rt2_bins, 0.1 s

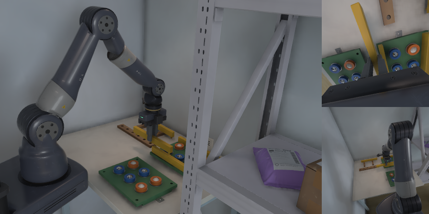R 478 -148 901, 1 0 -100, 96 -29 1, 15. Base. Camera -501 -753 1481, 81 47 -36, 52 -85 5

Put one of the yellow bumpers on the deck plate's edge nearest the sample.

0 113 117 127 129 127 127 255 128 128 128
